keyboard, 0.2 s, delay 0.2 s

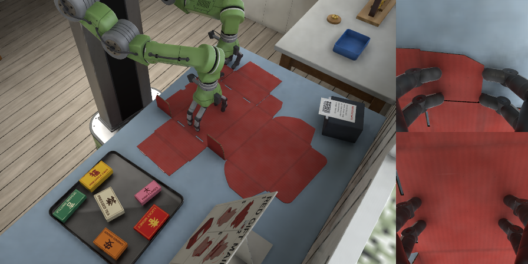R 38 960 793, 1 100 0, 72 0 70, 109, tips 18 -62 146, 18 64 146, -18 61 146, -18 -62 146. L 108 974 1030, -4 100 -5, 71 6 70, 48, tips 19 31 132, 18 -32 132, -18 -31 131, -18 31 131. Base. Camera 976, 1 80 60, 100 -1 0

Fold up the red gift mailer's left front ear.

R> x1 index 0 -1 1 ring 0 0 1 L> a3 r11 s3 x16 thumb -1 -2 -1 index 0 1 -1
